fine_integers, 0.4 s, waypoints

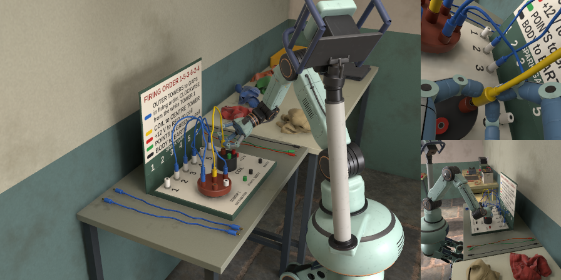R 470 -100 138, 50 76 -41, 86 -47 19, 14, tips 0 -19 132, 10 8 131, -10 8 131. Base. Camera -289 1432 1048, 41 -78 -47, -88 -47 0
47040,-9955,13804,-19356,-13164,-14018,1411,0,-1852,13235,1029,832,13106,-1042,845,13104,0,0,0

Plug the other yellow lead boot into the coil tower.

47004,-9973,13409,-19369,-13154,-14014,2,0,-1406,13011,742,438,12910,-906,500,12942,-1,-1,2
